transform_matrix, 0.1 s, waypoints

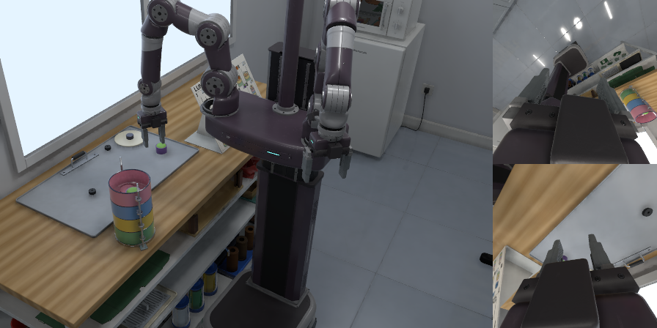R 139 -419 177, 1 2 -100, 87 -49 0, 52. L 269 282 387, 1 0 -100, 71 -71 1, 94. Base. Camera 1352 652 1174, -72 -41 -56, -51 86 4
right matrix: 0.494 0.869 0.014 0.139 0.869 -0.494 0.017 -0.419 0.021 0.004 -1.000 0.177; gripper: 0.052
left matrix: 0.709 0.705 0.006 0.269 0.705 -0.709 -0.002 0.282 0.003 0.005 -1.000 0.387; gripper: 0.094
base: 0.000 0.000 0.000

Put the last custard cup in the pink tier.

right matrix: 0.494 0.869 0.004 0.046 0.869 -0.494 0.005 -0.476 0.007 0.001 -1.000 0.124
left matrix: 0.713 0.702 0.009 0.269 0.702 -0.713 0.006 0.283 0.010 0.002 -1.000 0.387
